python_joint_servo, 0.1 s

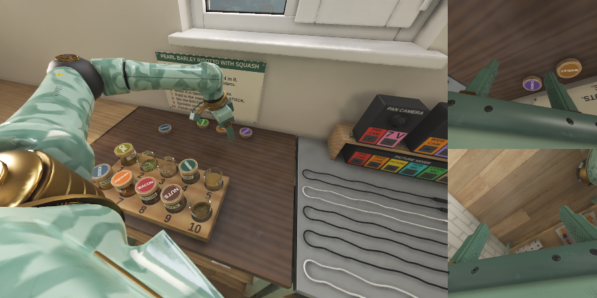R joints 58 115 -128 102 116 -14 -36, 29 -605 729, 0 -1 -100, -1 100 -1, 110. L joints 107 68 -104 104 110 -79 35, 528 355 925, 25 -12 -96, 40 91 -1, 72. Torso joints 274. Base. Head 40 45. Camera 154 52 1311, 54 45 -71, 64 -77 0
right.servo_j([1.013, 2.013, -2.242, 1.775, 2.030, -0.250, -0.628])
right.gripper.move(0.110)
left.servo_j([1.874, 1.186, -1.814, 1.808, 1.924, -1.373, 0.603])
left.gripper.move(0.072)
torso.move(0.274)
base.move(0.000, 0.000, 0.000)
head.move(0.699, 0.787)

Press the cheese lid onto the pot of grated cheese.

right.servo_j([1.014, 2.014, -2.243, 1.775, 2.030, -0.250, -0.630])
left.servo_j([1.844, 1.035, -1.816, 1.608, 1.916, -1.368, 0.724])
